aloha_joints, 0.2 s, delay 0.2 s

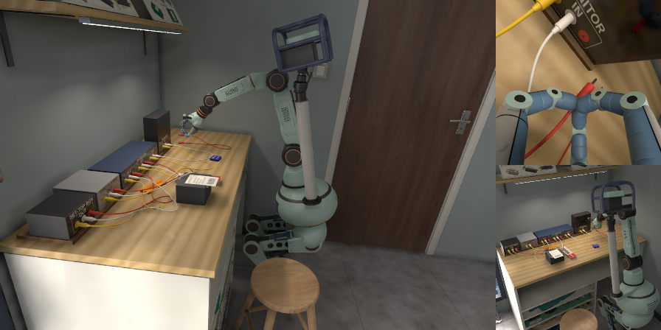R joints 7 -1 105 4 26 60, 574 -63 80, 58 -7 -81, 27 -93 27, 1, tips 0 -10 133, 5 2 129, -8 6 133. Torso joints 18. Base. Camera 155 1435 569, 4 -92 -39, -99 -7 7
[0.123, -0.015, 1.839, 0.066, 0.447, 1.048, 0.01, 0.000, -0.010, 0.133, 0.005, 0.002, 0.129, -0.008, 0.006, 0.133, 0.018, 0.000, 0.000, 0.000]

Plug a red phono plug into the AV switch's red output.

[-0.058, -0.101, 1.857, -0.103, 0.471, 1.322, 0.00, 0.000, 0.000, 0.126, -0.004, -0.003, 0.122, 0.005, -0.002, 0.122, 0.018, 0.000, 0.000, 0.000]
